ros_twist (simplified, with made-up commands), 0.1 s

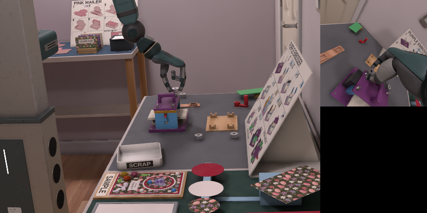R 144 -492 114, 1 -5 -100, 14 -99 5, 11, tips 15 27 124, 15 62 125, 7 45 63. Base. Camera -1553 -800 591, 93 20 -30, 19 -98 -8

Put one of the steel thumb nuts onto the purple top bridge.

twist: {linear: {x: 0.001, y: -0.007, z: -0.006}, angular: {x: 0.00, y: 0.00, z: 0.00}}
gripper: {position: 0.000}
thumb: {thumb_x: 0.000, thumb_y: 0.000, thumb_z: 0.000}
index: {index_x: 0.000, index_y: 0.000, index_z: 0.000}
middle: {middle_x: 0.000, middle_y: 0.000, middle_z: 0.000}
cmd_vel: {linear: {x: 0.000, y: 0.000}, angular: {z: 0.00}}
